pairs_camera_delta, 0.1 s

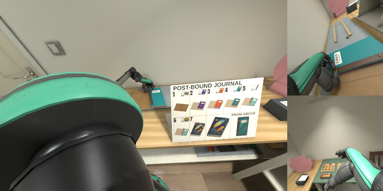R 508 116 -254, 39 -5 92, 92 -8 -39, 96, tips 15 -12 123, 21 106 124, 4 106 125, -13 107 122, -28 104 102. L 49 -38 809, 20 81 56, -95 30 -11, 3, tips 18 -34 106, 18 -59 108, 6 -45 63, -10 -42 57, -22 -41 51. Base. Head 58 38. Camera 532, -8 -75 -65

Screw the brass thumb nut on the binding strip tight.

R: position x=-1 y=+0 z=-1 | L: position x=+0 y=-1 z=-2 rotation rx=-0.2 ry=-1.5 rz=-1.3 grip=+2 thumb thumb_x=+0 thumb_y=+2 thumb_z=+0 index index_x=+0 index_y=-2 index_z=+0 middle middle_x=+0 middle_y=+1 middle_z=+1 ring ring_x=+0 ring_y=+0 ring_z=+1 little little_x=+1 little_y=+0 little_z=+0 | base forward=+0 left=+0 turn_left=+0.0 | head pan=-0.1 tilt=-0.1
